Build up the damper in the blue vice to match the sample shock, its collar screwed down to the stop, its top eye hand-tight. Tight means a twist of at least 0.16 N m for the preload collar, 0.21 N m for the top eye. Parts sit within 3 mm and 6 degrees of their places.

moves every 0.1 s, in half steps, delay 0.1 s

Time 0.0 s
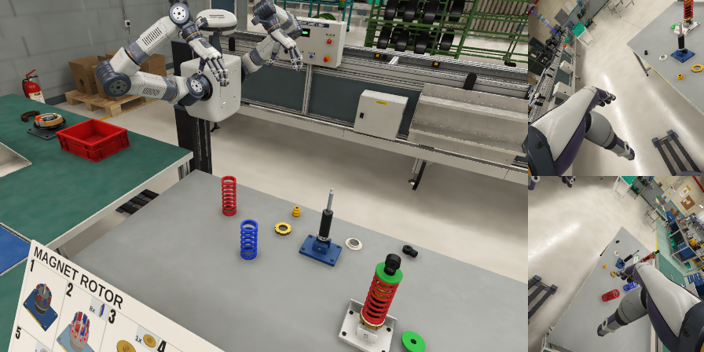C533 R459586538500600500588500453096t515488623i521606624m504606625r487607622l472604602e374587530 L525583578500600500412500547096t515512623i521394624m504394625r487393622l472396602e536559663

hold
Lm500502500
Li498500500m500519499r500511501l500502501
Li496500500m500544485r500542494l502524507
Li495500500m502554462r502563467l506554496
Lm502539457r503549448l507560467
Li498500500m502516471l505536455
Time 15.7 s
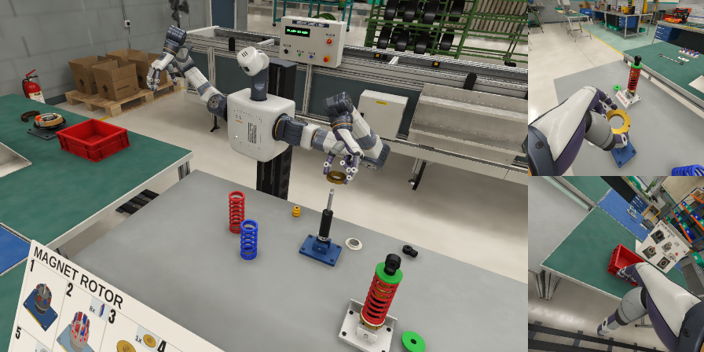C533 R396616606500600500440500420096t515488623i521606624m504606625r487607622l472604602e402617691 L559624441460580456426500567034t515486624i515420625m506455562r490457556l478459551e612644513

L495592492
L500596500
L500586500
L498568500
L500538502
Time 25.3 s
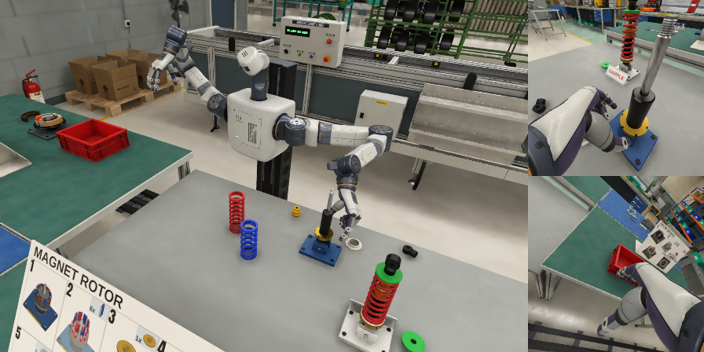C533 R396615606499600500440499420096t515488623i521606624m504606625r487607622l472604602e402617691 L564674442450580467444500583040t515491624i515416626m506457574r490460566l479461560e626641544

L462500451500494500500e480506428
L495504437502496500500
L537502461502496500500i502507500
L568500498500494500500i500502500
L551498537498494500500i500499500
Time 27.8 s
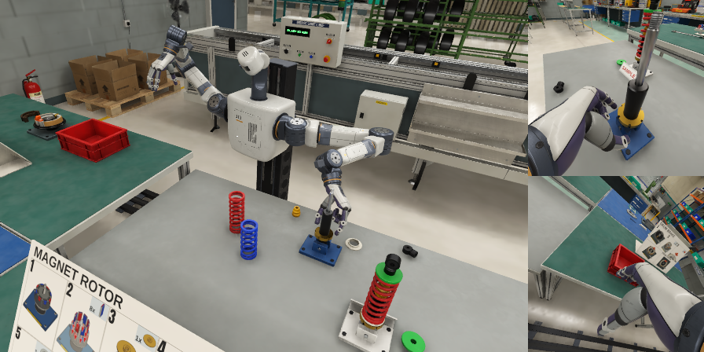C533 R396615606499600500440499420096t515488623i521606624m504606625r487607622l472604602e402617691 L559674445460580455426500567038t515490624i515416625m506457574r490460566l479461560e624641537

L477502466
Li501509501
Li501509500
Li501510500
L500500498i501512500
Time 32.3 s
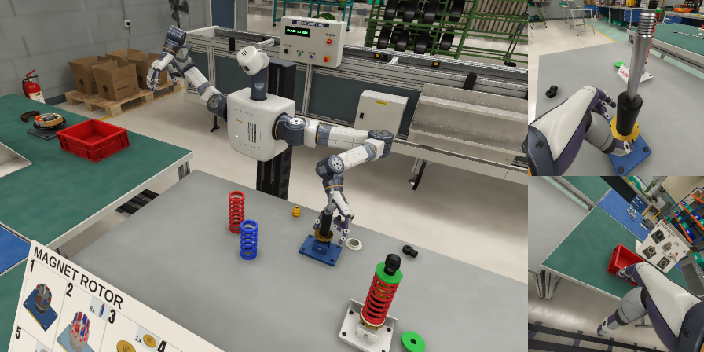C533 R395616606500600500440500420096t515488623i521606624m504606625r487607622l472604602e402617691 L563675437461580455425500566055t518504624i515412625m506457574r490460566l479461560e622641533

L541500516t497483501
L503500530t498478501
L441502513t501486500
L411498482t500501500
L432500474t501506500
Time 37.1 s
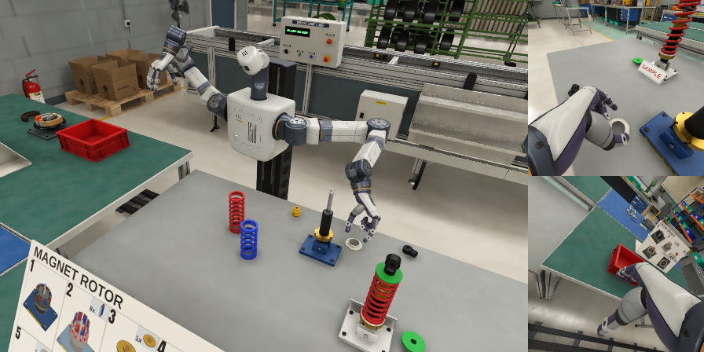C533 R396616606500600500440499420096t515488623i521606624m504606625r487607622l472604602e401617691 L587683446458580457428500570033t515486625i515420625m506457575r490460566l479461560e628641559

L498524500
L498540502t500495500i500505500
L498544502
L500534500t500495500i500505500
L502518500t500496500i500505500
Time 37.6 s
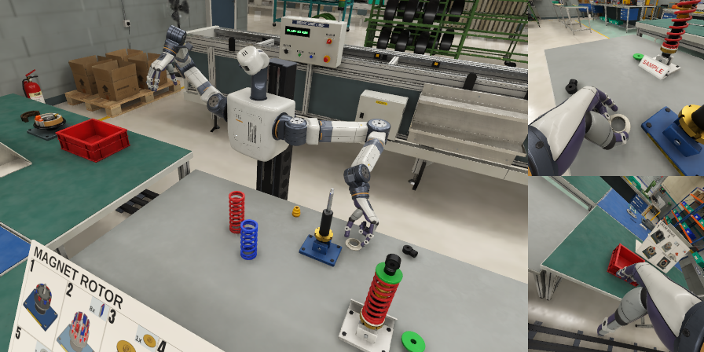C533 R396615606500600500440500420096t515488623i521606624m504606625r487607622l472604602e401617691 L587689446458580457428500570028t515483625i515424625m506457575r490460566l479461560e628642558

Lt500496500i500505500
Lt500496500i500505500
L500502500t499495500i499502500
Lt500497499i500503499
Lt500493498i501507498m500500498r500500498l500500498
Lt500489497i501512497m500500497r500500497l501500497
Lt500488498m500500497r500500497
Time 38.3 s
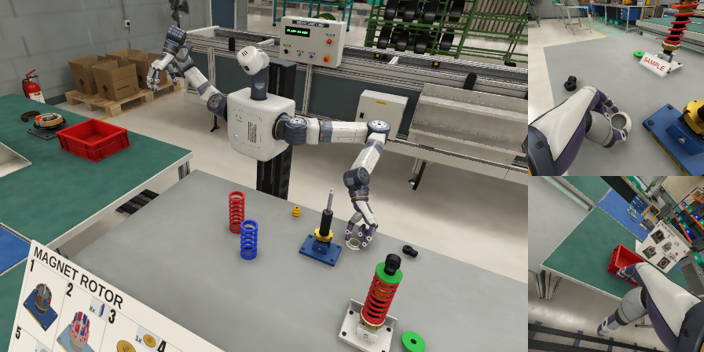C533 R396616606500600500440500420096t515488623i521606624m504606625r487607622l472604602e401617691 L587691446458580457428500570022t516479624i515428625m506457574r490460566l479461559e628642558

L500498500m500500497r500500497l501499497
L498478502i501512498m500500497r500500497
L495450506500502500500t500490498i501511498m500500497r500500497l500500498
L491418511500510500500t500494499i501507499m500500497r500500497l500500498e498480518
L486396517500520500500t500495499i501506499m500500497e498478524
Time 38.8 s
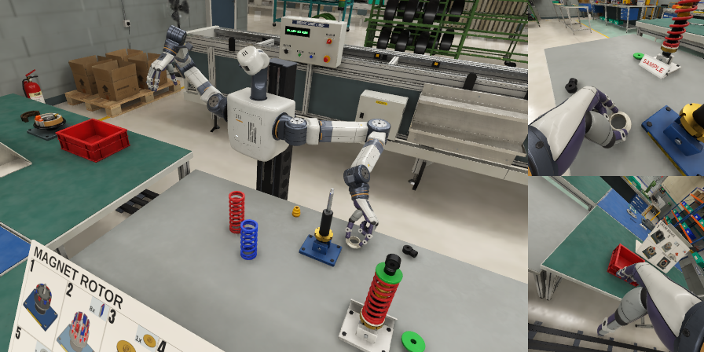C533 R396615606500600500440500420096t515488623i521606624m504606625r487607622l472604602e401617691 L587687447458580457428500570022t515479625i515428625m506457569r490460561l479460555e628641558

L480388518500530500500t500494499m500499498r500499499l500499499e498478524
L476386518500538500500t500493499i501508499r500499499l500499499e499482516
L473388516500542500500t500492498i501509498m500499499e500494502
L469384511500546502500t500490498i501510498m500500498r500499498l500499499e501504484
L465386507500546502500t500489498i501511498m500500498l500499498e500510458
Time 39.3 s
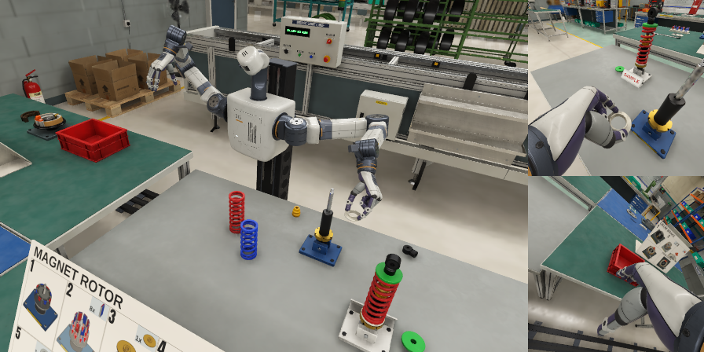C533 R396615606500600500440499420096t515488623i521606624m504606625r487607622l472604602e402617691 L582661451449580469448500585022t515479624i515428626m506456566r490459559l479459553e628637563

L460386501500548502500t501488498i501512498m500500498
L456390494500548500500r499499499
L451394484500546500500i501512497r499499499
L447400467500544500500
L440416451500538500500
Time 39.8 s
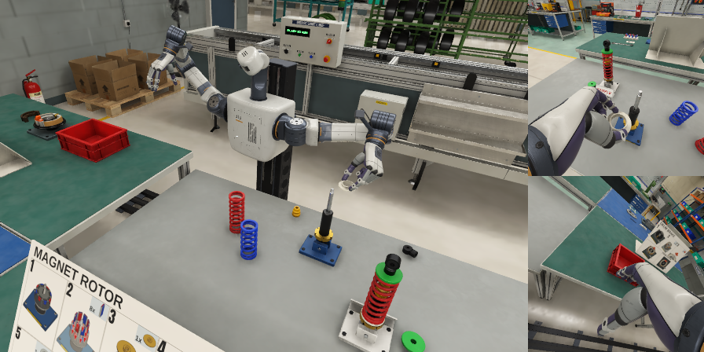C533 R396615606499600500440499420096t515488623i521606624m504606625r487607622l472604602e402617691 L572633452441580491485500599022t515479624i515428626m506455563r490458557l478458551e626637546

L440454431500532502500
L445494419500524502500
L463542439500514500500
L482574470
L498590496
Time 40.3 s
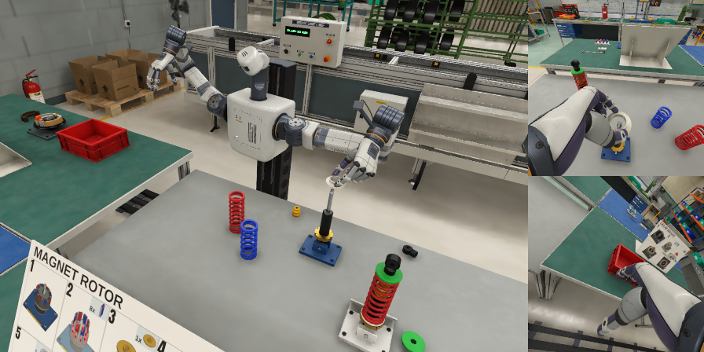C533 R396616605500600500440500420096t515488623i521606624m504606625r487607622l472604602e402617691 L558625437440580507510499599022t516479624i515428625m506455563r490458556l478458551e615640517

L504594502
L502586500
L502568500
L502540502
L502516502t500491498i501508498r500499499
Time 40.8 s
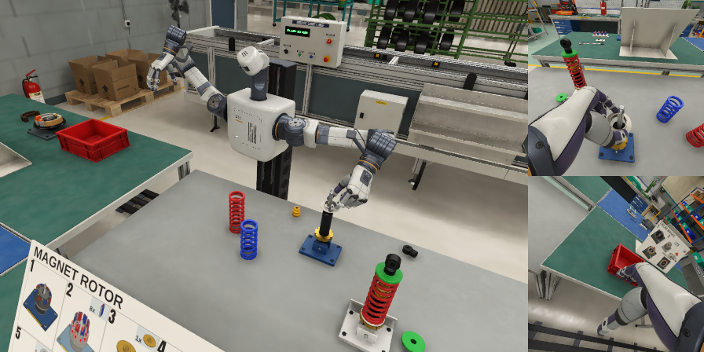C533 R396616606500600500440500420096t515488623i521606624m504606625r487607622l472604602e402617691 L558645437440580506510500599022t516479624i515428625m506455563r490458556l478458551e620637529

Lt500494499i501505499r500499500l500500501
Lm500500502r500500501l501501502
Lr500501502
L498504500m500500503r500501502
L494510499
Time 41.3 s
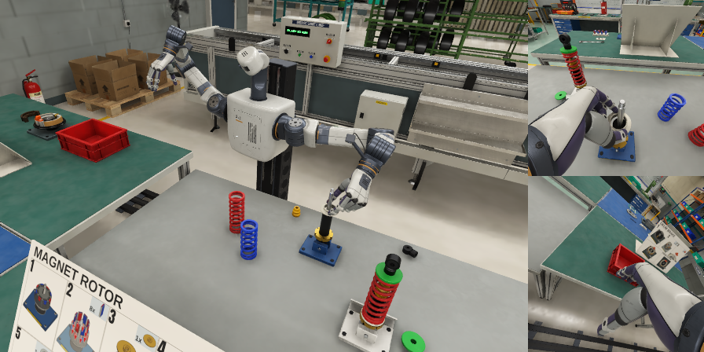C533 R396616606500600500440500420096t515488623i521606624m504606625r487607622l472604602e402617691 L558647437440580506510500600022t516479624i515428625m506456564r490457557l478459552e621637530

L492520499
L496528500
L500540500
L500560500
L500572500
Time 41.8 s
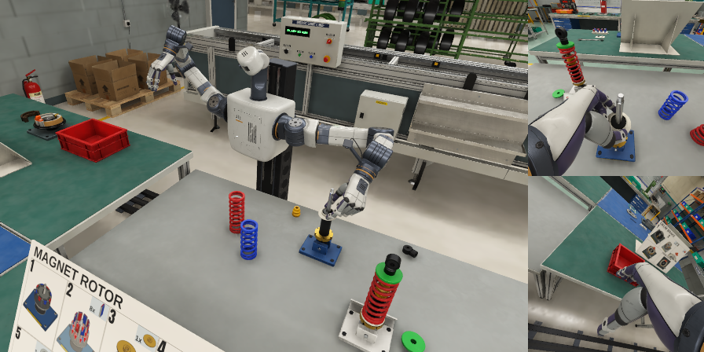C533 R396615606500600500440500420096t515488623i521606624m504606625r487607622l472604602e402617691 L557653437440580506510500600022t515479624i515428625m506455567r490458559l479459553e621637531

L500576500
L500564500
L500548500
L500528500t500496499i500504499m500501501r500500501l500500501
L500514500t500501500i500498500m500501503r500500502l500500502
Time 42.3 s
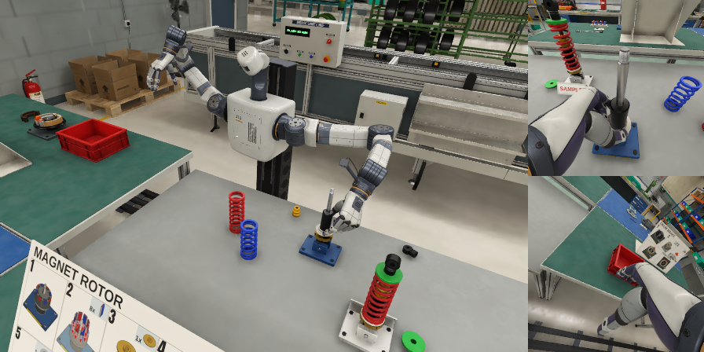C533 R396615606500600500440500420096t515488623i521606624m504606625r487607622l472604602e402617691 L557669437440580506510500600022t515479624i515428625m506455567r490458559l479459553e622637534

L500506500t500508500i500491500m500500506r500503504l500501503
Lt500511500i500488500m500500506r500502504
Lt500511500r500502504l500500502
Lt500505500m500500502r500500502l500500502
Lr500500502
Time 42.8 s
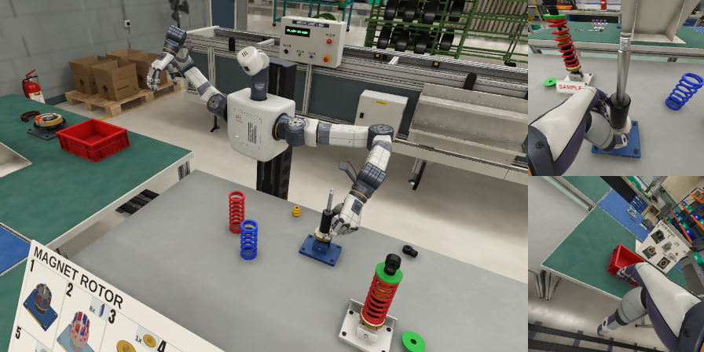C533 R396615606500600500440500420096t515488623i521606624m504606625r487607622l472604602e402617691 L557671437440580506510500600037t515489624i515417625m506456573r490461564l478460556e622637534

L502498502l500500502
L519492508r500499501l501500501
L540484520t500495500i500505500l501501501
L554476545t500489500i500506500l501501501
L552474573i500506500e521498582
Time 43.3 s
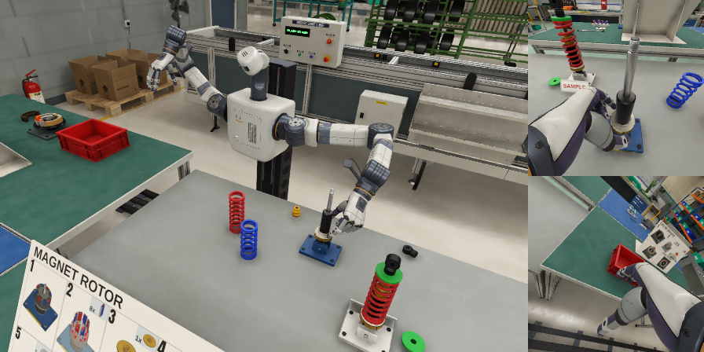C533 R396616606500600500440500420096t515488623i521606624m504606625r487607622l472604602e402617691 L561669438440580506510500600038t515490624i515417625m506456574r490460566l479460559e623636536

L526478595t500497500i500505500
L493488606500502500500t500502500i500501500
L459500603499512492500t500498500i500504500m500500499l500500499
L440510595497524486500t500498500i500502500m500501500l500499500
L426520586498536480500t500497500i500504500m500500499l500499500
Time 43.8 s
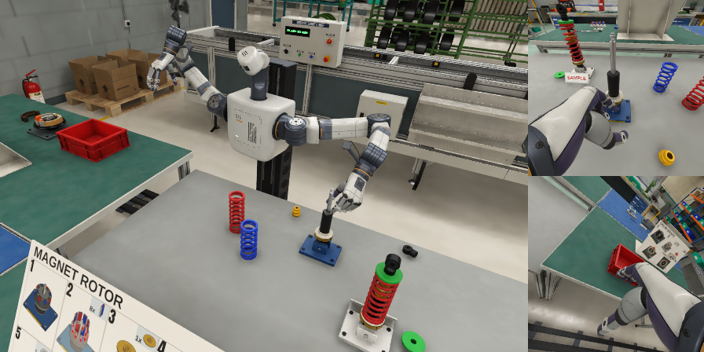C533 R396615606500600500440499420096t515488623i521606624m504606625r487607622l472604602e402617691 L563666462443582507514501599026t515481624i515425625m506456574r490460566l479461559e627634557

L423530580496540478500t500499500i500501500m500500501l500500501
L422540570496532480500
L424548562497522486500i500499500
L442550545499512494500
L463546529
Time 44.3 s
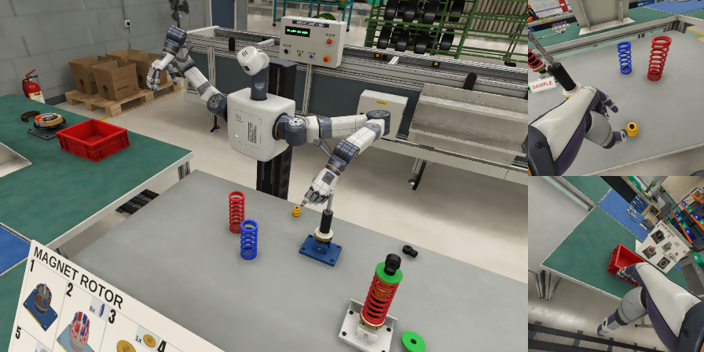C533 R396616606500600500440500420096t515488623i521606624m504606625r487607622l472604602e402617691 L545675481460590517538500593023t515480624i515426625m506457575r490460566l479461560e627631559

L483530513
hold
hold
hold
L496520502
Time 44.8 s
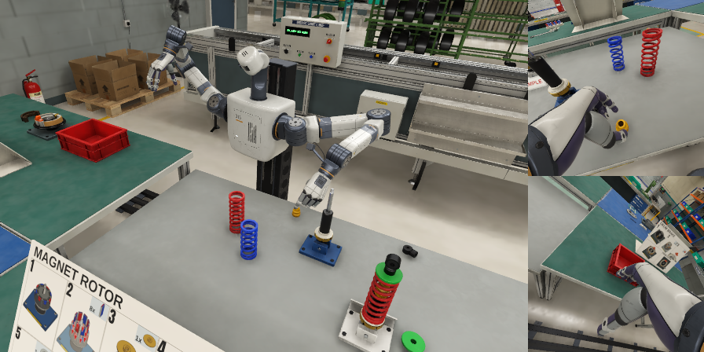C533 R396616606500600500440500420096t515488623i521606624m504606625r487607622l472604602e402617691 L542680483460590517539500592023t515480624i515426625m506457575r490460566l479461560e626630558

L494540503t500495500i500504500
L494548503
L496542502t500495500i500504500
L498528500t500496500i500504500
Lt499496500i499504500
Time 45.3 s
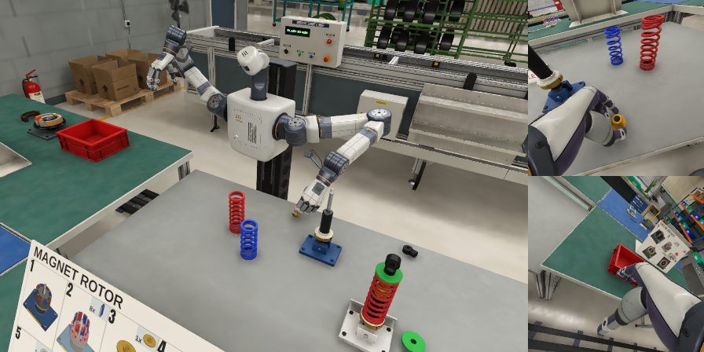C533 R396615606500600500440500420096t515488623i521606624m504606625r487607622l472604602e402617691 L541689484460590517539500592016t516475624i515430625m506457575r490460566l479461560e626629556

Lt499496500i499504500
Lt500498500i500501500
Lt500494498i501506498m500500498r500500499l500500499
Lt501490497i502510497m500500497r500500497l501500497
Lt501489497i502511497m500500497
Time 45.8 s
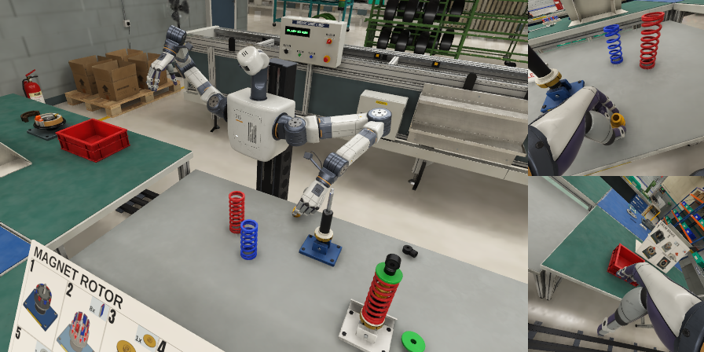C533 R396616606500600500440500420096t515488623i521606624m504606625r487607622l472604602e402617691 L541689484460590517539500592013t515472624i515432625m506457573r490460565l478461559e626629556

Lm500500497r500500497l501499497
Li501510498m500500497r500500497
L500484500m500500497r500500497l500500498e501504506
L500458500m500500497r500500497l500500498e501508510
L498426500e503506514
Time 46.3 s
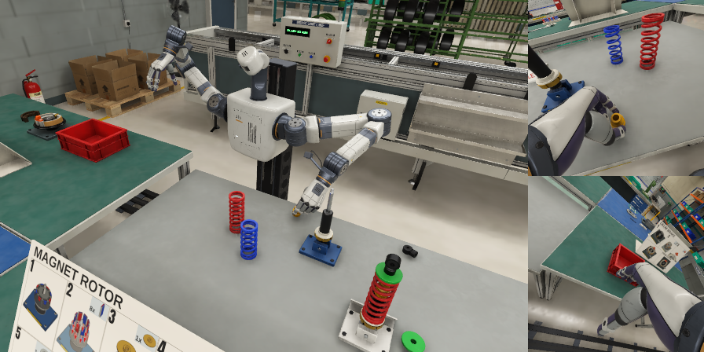C533 R396616606500600500440500420096t515488623i521606624m504606625r487607622l472604602e402617691 L541688484460590517539500592012t516472624i516433625m506456568r490460561l479460555e626629556

L496402502m500500497r500499497l500499498e503506510
L494388501
L494380501m500500497l500499498
L496378498m500499498r500499499l500499498
L496378496
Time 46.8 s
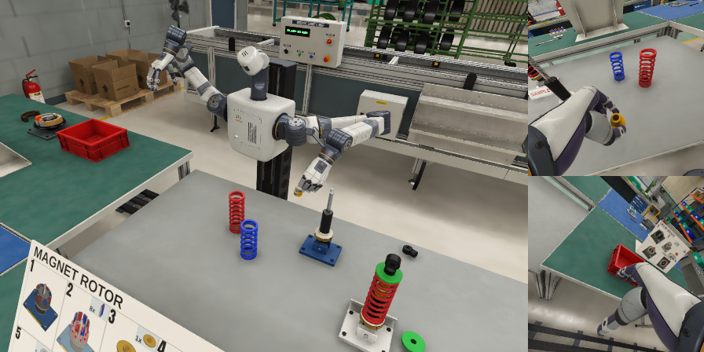C533 R396616606500600500440500420096t515488623i521606624m504606625r487607622l472604602e402617691 L540662484460590517539500592012t516472624i516433625m507456564r490459557l478459552e626630557

L497380490
L497382486m500499499r499499499
L502382476
L507386468
L512394455500506500500
